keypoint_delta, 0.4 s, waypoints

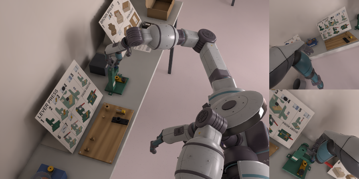R -133 1285 1302, -3 100 5, -96 -4 28, 5, tips 21 44 153, 30 71 154, 5 70 155. L 142 1115 639, 0 100 0, 100 0 -6, 119, tips 21 14 152, 30 -130 154, 6 -130 154. Base. Camera 1460, -1 76 65, 100 1 0

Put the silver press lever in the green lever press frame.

R500501499504500498495499501t500498500i500502499m500501499 L500500500 B500500500
